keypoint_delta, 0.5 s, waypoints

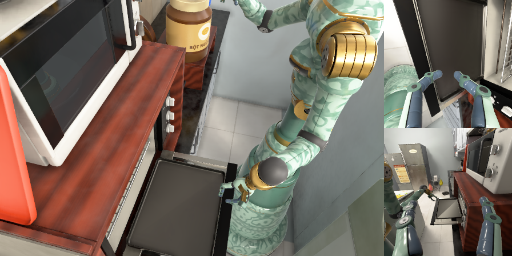R 107 333 820, -24 7 -97, -97 -1 24, 83, tips 0 -50 96, 0 49 97. L 130 656 333, -52 85 2, -78 -49 38, 16, tips 0 14 96, 0 -13 97. Camera 834, 5 75 66, 100 -6 0

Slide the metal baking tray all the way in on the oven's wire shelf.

R500500500500500500500500500 L500551486520514510535512521t500500500i500500501
